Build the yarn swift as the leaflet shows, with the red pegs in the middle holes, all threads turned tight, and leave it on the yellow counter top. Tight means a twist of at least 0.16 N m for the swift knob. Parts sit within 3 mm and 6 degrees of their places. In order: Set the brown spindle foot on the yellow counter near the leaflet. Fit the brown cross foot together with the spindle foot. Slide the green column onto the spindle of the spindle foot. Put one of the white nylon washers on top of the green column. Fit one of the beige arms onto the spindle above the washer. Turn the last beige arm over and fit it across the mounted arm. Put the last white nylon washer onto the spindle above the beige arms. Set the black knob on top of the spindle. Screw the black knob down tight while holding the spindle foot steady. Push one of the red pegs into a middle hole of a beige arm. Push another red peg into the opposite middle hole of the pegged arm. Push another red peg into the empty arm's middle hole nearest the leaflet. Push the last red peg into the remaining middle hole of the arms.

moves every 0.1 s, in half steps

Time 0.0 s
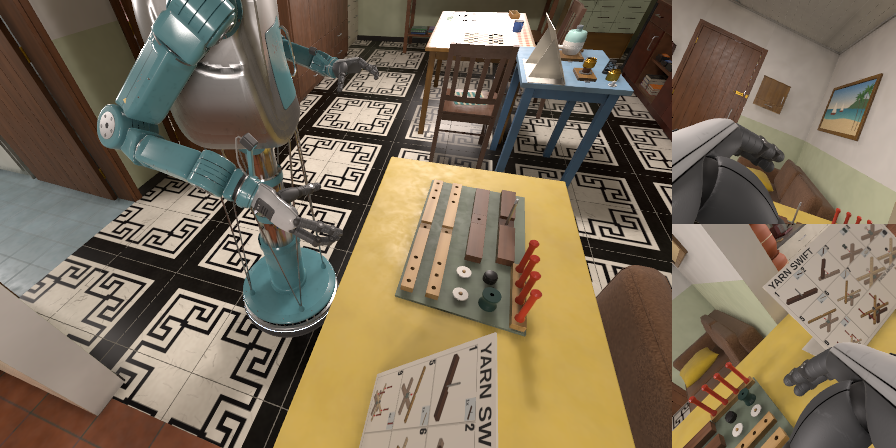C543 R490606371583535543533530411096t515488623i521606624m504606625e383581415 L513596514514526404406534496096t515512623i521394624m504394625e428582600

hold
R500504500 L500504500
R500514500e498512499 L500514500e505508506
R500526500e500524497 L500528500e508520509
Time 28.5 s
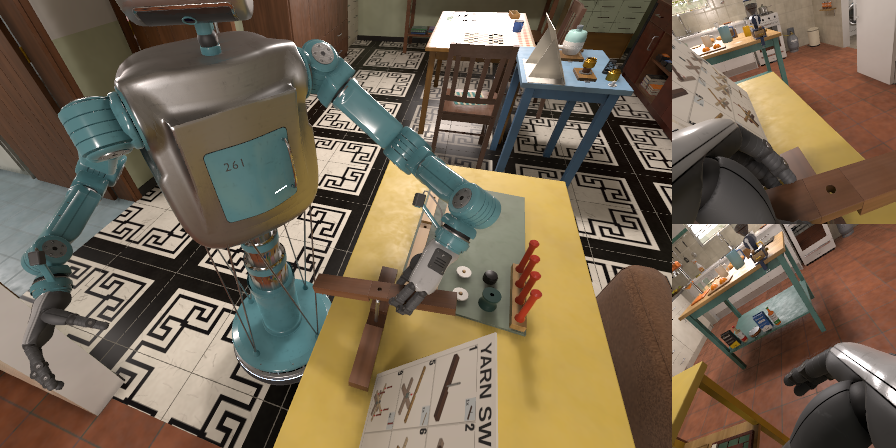C543 R373644318584535459448530420096t515488623i521606624m504606625e343612430 L526640344458589515533500594034t515478624i521429625m504428625e540609427

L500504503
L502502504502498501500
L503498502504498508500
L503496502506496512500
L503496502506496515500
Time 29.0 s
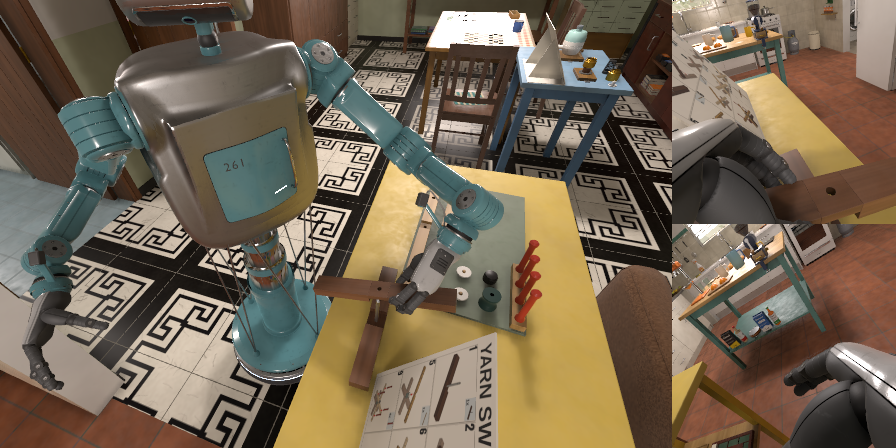C543 R373644318584535459448530420096t515488623i521606624m504606625e343612430 L526639345453587516532500595034t515478624i521429625m504428625e540609427

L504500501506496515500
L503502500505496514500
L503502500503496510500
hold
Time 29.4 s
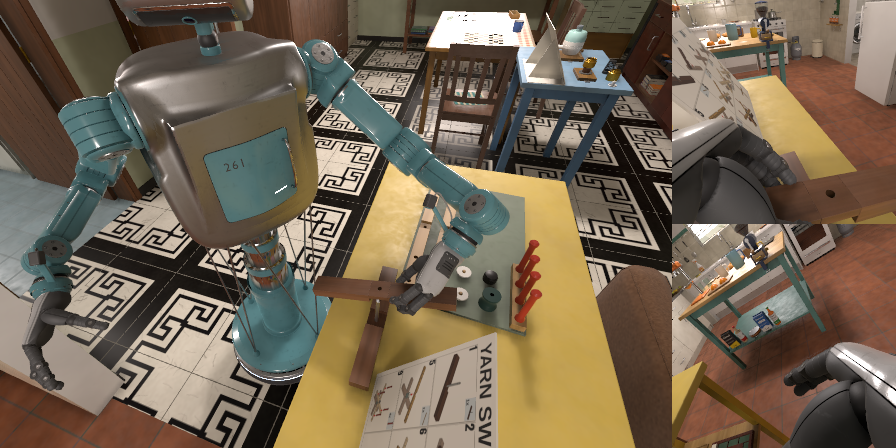C543 R373643318584535459448530420096t515488623i521606624m504606625e343612430 L526639345445581518529499596034t515478624i521429625m504429625e540609426

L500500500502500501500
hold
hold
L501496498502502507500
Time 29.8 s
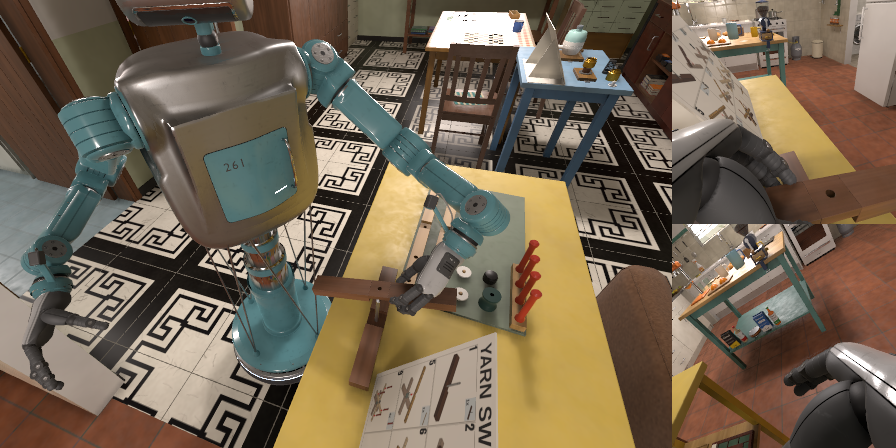C543 R373643318584535459448530420096t515488623i521606624m504606625e343612430 L526640345444581518529499596034t515478624i521429625m504429625e540608425

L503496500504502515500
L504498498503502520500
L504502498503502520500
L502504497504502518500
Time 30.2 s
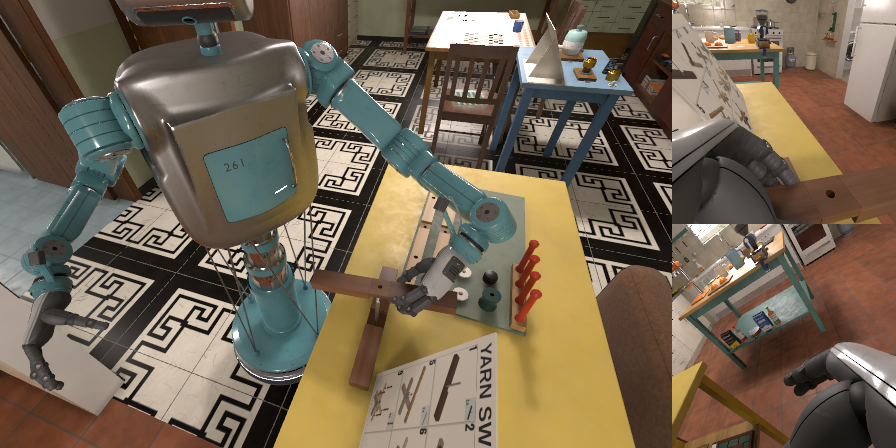C543 R373643318584535459448530420096t515488623i521606624m504606625e343612430 L526639344435573521531500595034t515478624i521429625m504429625e538607421

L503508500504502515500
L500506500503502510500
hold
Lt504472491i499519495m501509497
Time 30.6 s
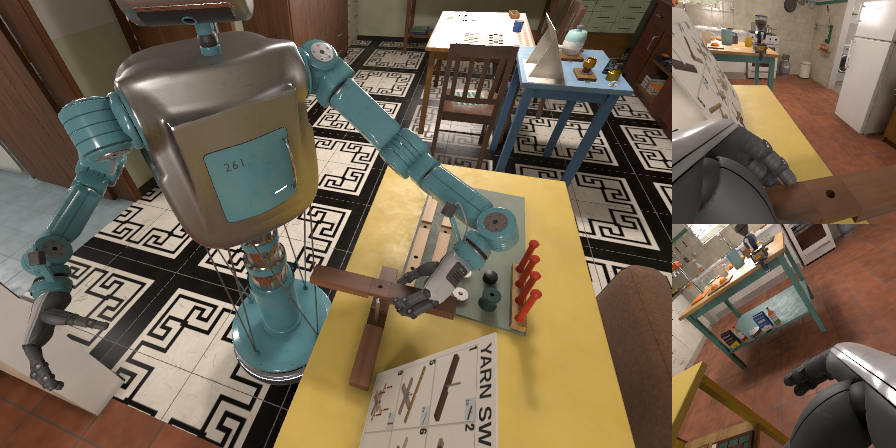C543 R373643318584535459448530420096t515488623i521606624m504606625e343612430 L527640344430567523532501595034t515478624i521429625m504429625e537605418

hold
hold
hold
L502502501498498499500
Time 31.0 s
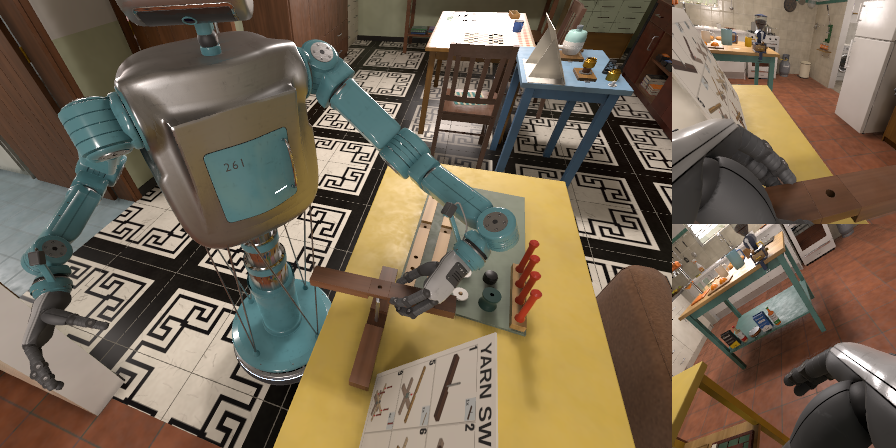C543 R373643318584535459448530420096t515488623i521606624m504606625e343612430 L526640344430568523532501595034t516478624i521429625m505429625e537605418

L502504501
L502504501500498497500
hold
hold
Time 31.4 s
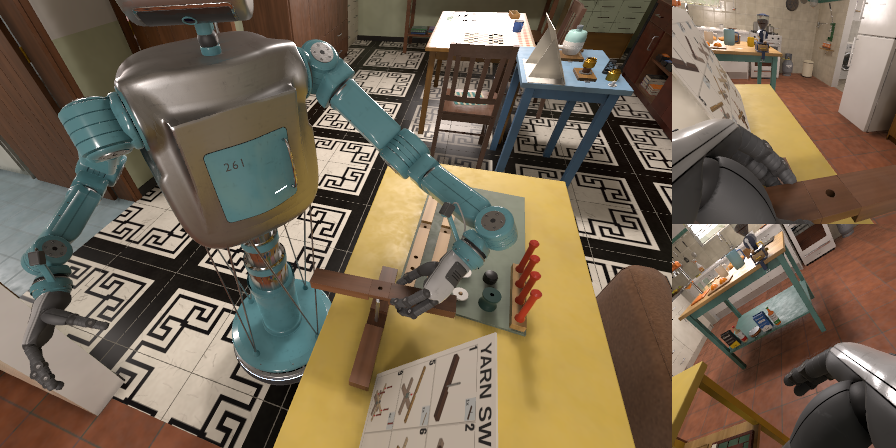C543 R373643318584535459448530420096t515488623i521606624m504606625e343612430 L527641344431569522531501595034t516478624i521429626m505429625e537606419

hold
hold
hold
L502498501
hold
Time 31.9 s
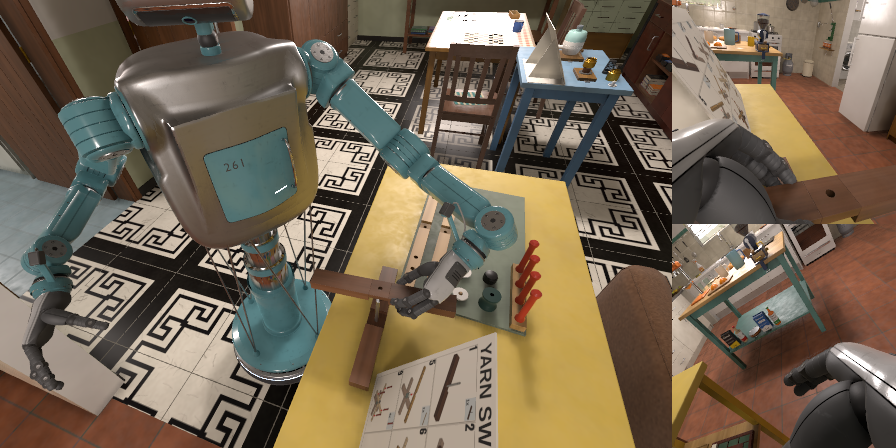C543 R373643318584535459448530420096t515488623i521606624m504606625e343612430 L527641345431569522531501595034t516478624i521429626m505429625e537606419

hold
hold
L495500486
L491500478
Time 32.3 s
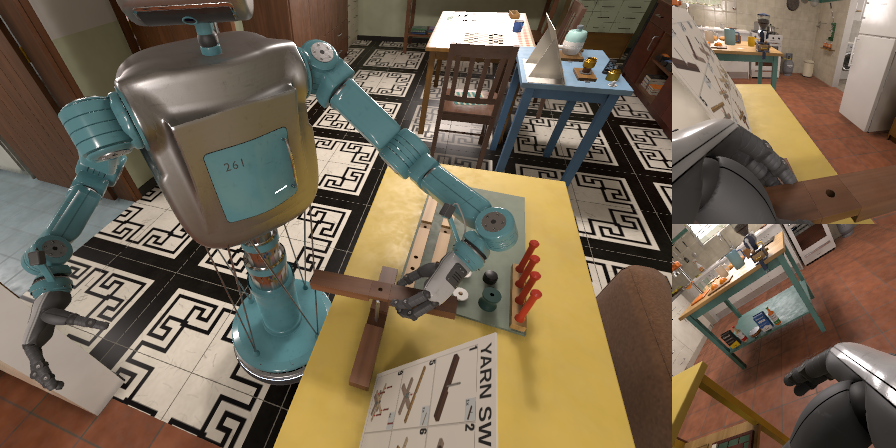C543 R373643318584535459448530420096t515488623i521606624m504606625e343612430 L526641343431569522531501595034t516478624i521429626m505429625e537605418

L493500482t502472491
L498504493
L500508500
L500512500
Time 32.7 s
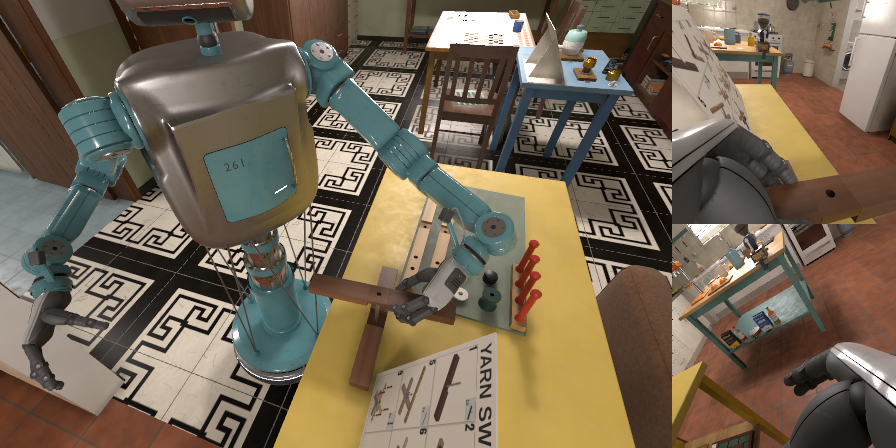C543 R373643318584535459448530420096t515488623i521606624m504606625e343612430 L526642342431569522531501595034t516478624i521429625m505429625e536604415

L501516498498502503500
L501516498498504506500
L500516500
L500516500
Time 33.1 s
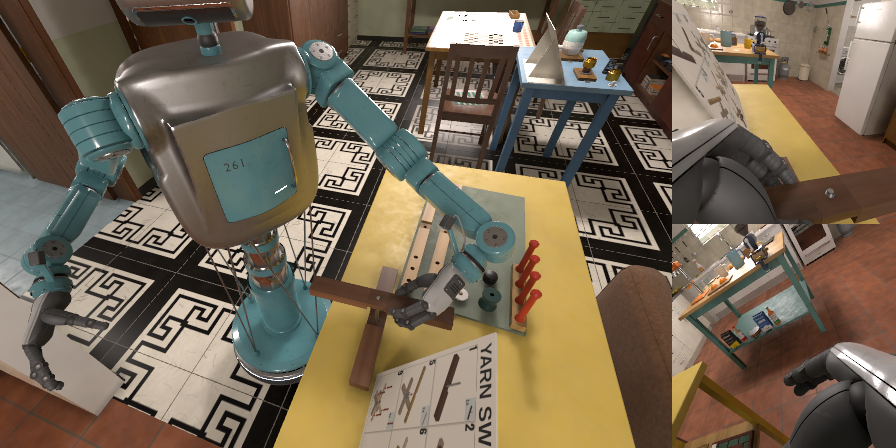C543 R373644318584535459448530420096t515488623i521606624m504606625e343612430 L526646341429567522532502595034t515478624i521429626m505428625e534602412

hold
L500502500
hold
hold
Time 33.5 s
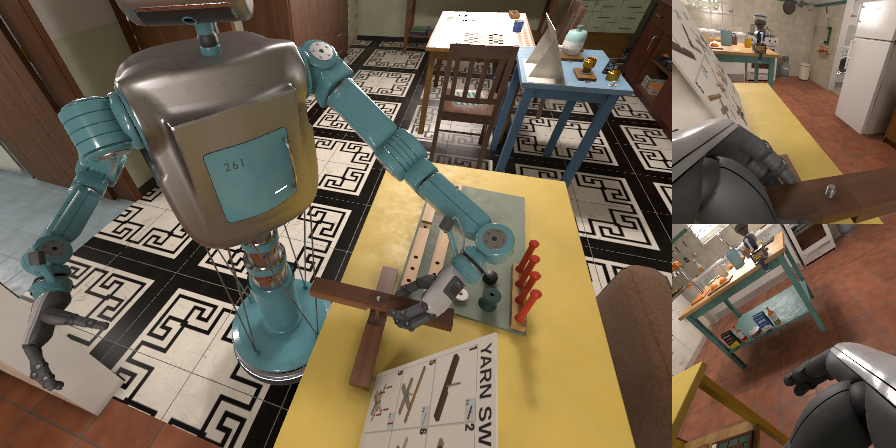C543 R373643318584535459448530420096t515488623i521606624m504606625e343612430 L526646341430567522532502595034t515478624i521429626m505428625e533602411

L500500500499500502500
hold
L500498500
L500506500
